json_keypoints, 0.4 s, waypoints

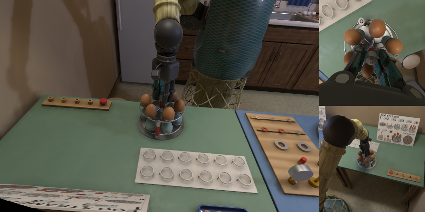R 677 -138 138, 0 0 -100, -34 -94 0, 33. Base. Camera 1211 59 541, -73 -28 -62, -41 91 6
{"arm": {"points": [677.3, -138.2, 258.3, 686.1, -113.2, 138.3, 667.9, -162.8, 138.3]}, "base": [0.0, 0.0, 0.000]}

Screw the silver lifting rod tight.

{"arm": {"points": [676.7, -137.5, 259.0, 665.9, -113.5, 139.0, 687.2, -161.9, 139.0]}, "base": [0.2, 0.0, 0.000]}
